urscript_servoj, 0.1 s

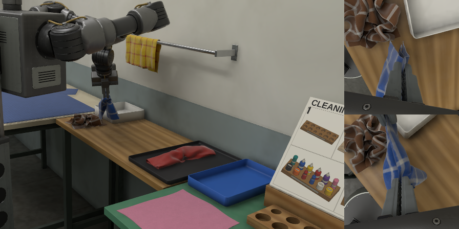R joints 105 14 -113 128 -59 -25 -27, 460 -55 177, 36 25 -90, 70 -71 8, 3. L joints 100 5 -106 88 -70 10 39, 538 22 178, 4 -9 -100, 71 -70 9, 4. Torso joints 746. Base. Camera -821 -1266 598, 80 53 -27, 57 -82 5
servoj([1.8310, 0.2491, -1.9746, 2.2291, -1.0322, -0.4334, -0.4704]) # right
rq_move(248) # right
servoj([1.7540, 0.0856, -1.8460, 1.5288, -1.2239, 0.1682, 0.6752]) # left
rq_move(247) # left
set_torso([0.746])
set_base([0.000, 0.000, 0.0000])

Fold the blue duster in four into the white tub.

servoj([1.8300, 0.2528, -1.9752, 2.2308, -1.0310, -0.4348, -0.4733]) # right
rq_move(244) # right
servoj([1.7538, 0.0792, -1.8465, 1.5215, -1.2253, 0.1697, 0.6755]) # left
rq_move(251) # left
set_base([0.000, 0.000, 0.0004])
